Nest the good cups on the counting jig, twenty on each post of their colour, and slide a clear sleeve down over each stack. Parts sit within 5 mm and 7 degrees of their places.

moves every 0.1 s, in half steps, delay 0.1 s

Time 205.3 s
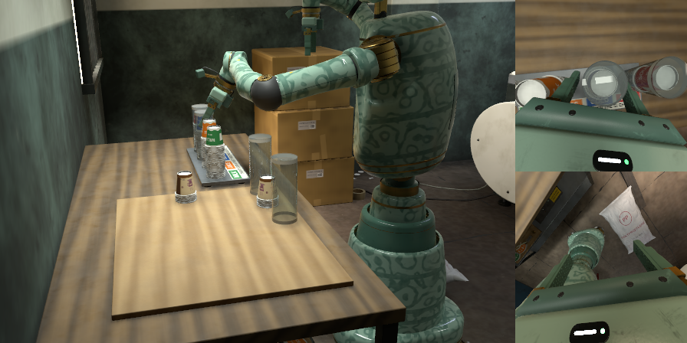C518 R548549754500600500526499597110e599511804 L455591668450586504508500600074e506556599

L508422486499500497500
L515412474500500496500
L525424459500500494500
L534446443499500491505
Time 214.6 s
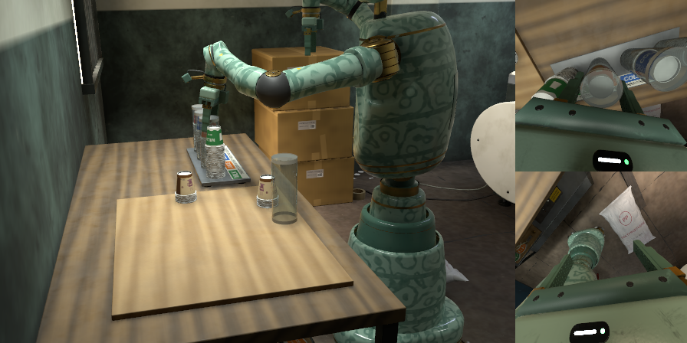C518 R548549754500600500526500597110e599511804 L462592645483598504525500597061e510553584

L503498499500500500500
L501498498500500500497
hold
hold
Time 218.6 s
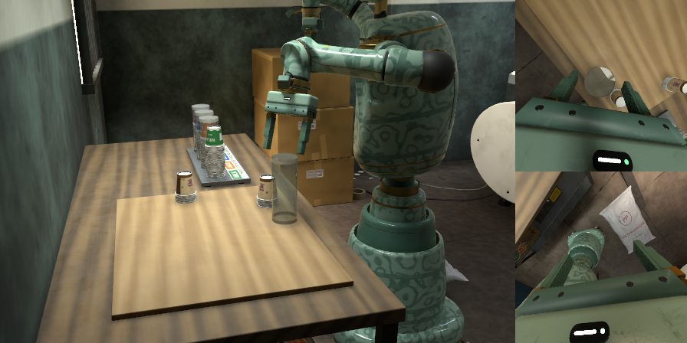C518 R548549754500600501526499597110e599511804 L514582544481594472418500557079e593537538

L500512504
L501528507
L500546504e500512500
L502554501500500500486e504516500
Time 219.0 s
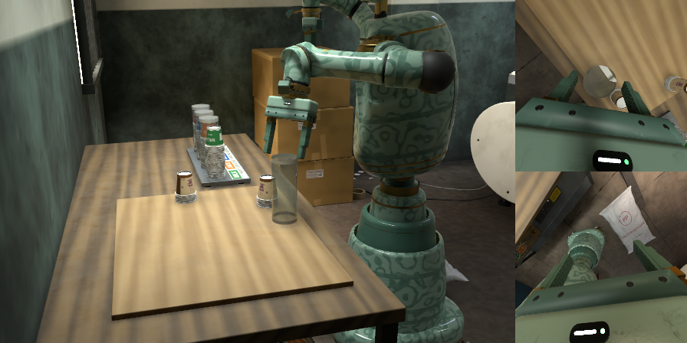C518 R548549754500600500526500597110e599511804 L514588545481594472417500556079e593538538

L500542500e500512500
L500522500
L502508501
hold
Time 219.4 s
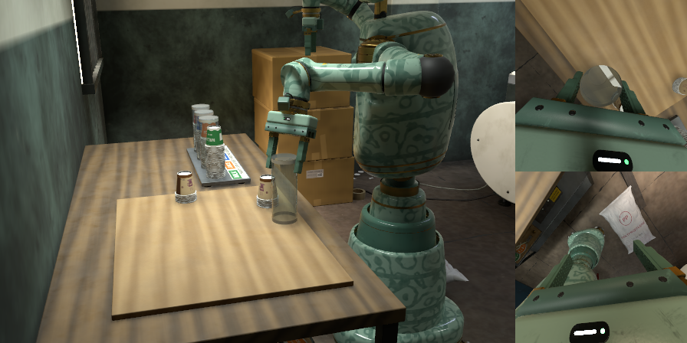C518 R548549754500600500526500597110e599511804 L514594545481594472418500557065e593540538

hold
hold
L501500498500500500497
L502500496500500500496
hold
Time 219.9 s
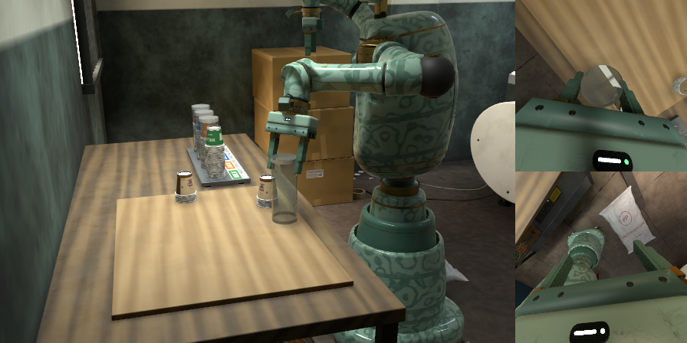C518 R548549754500600501526499597110e599511804 L514594545481594472418500557062e594540538

hold
L500500500
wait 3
L492476503500502500500
L481450510500504500500
L459432522500510500500
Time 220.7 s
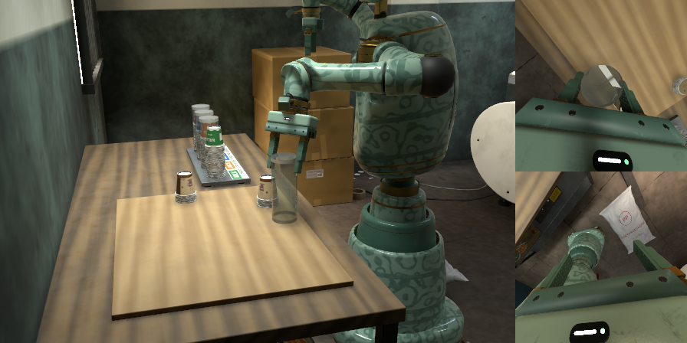C518 R548549754500600501526499597110e599511804 L513591545480594472418500557062e592539538

L438426535500516500500e427494494
L425432547500522500500e415498496
L419438556500524500500e404496502
L420444565500526500500e399500509
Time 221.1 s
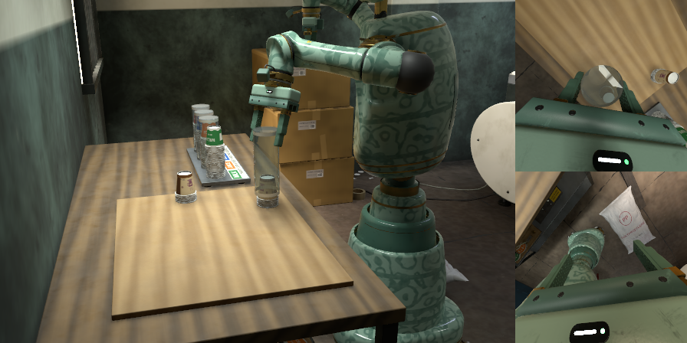C518 R548549754500600501526499597110e599511804 L500576553477594475426500568062e574537538

L421446572502528501500
L425450578500528500500
L432454582500528500500
L438456589499530502500
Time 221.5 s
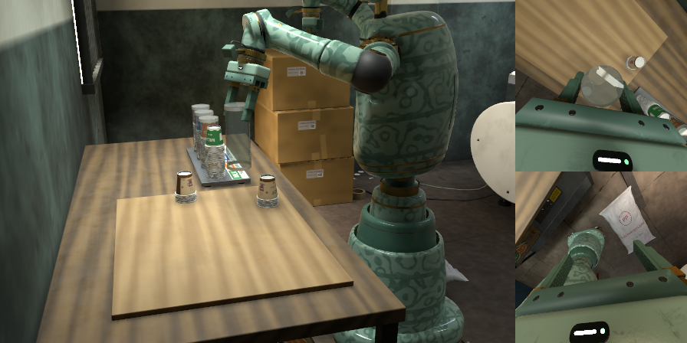C518 R548549754500600501526499597110e599511804 L483565568473594480442501581062e552537543

L447456593499530502500
L456456599502530501500
L462458603502530501500
L470460606499530502500
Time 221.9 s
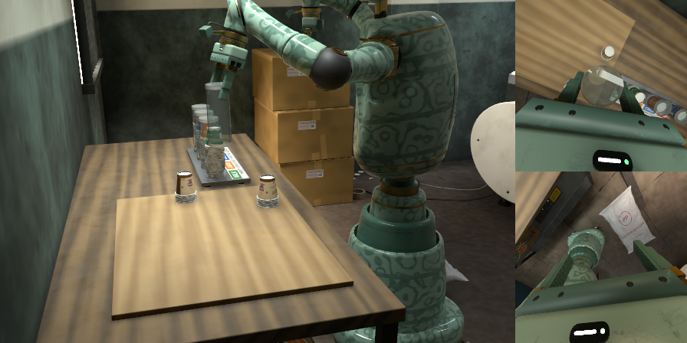C518 R548549754500600501526499597110e599511804 L472555589469594487461500592062e534536553

L480464608499528502500
L487470607500528500500
L493478603502526501500
L498492584502520501500
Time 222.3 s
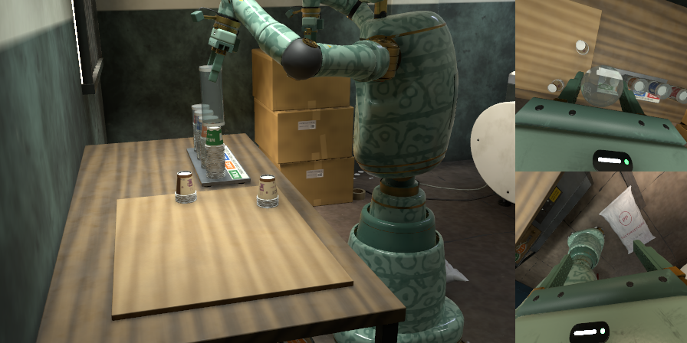C518 R548549754500600501526499597110e599511804 L468549612467594493482501598062e521531565

L503506557502514501500
L503512529
L501510509500502500500
L500506500
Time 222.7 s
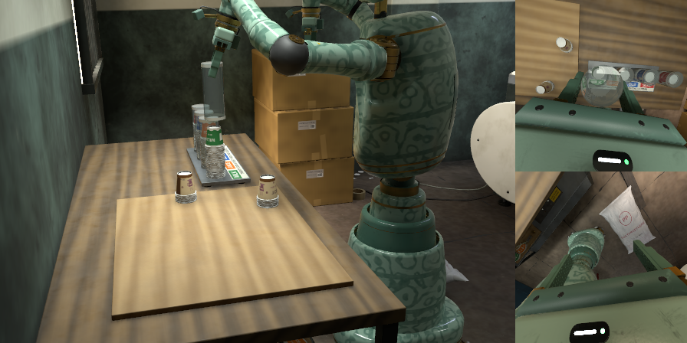C518 R548549754500600501526499597110e599511804 L468550622466594497490500599062e518531569

L501502498
hold
hold
hold
L498512506496500500500
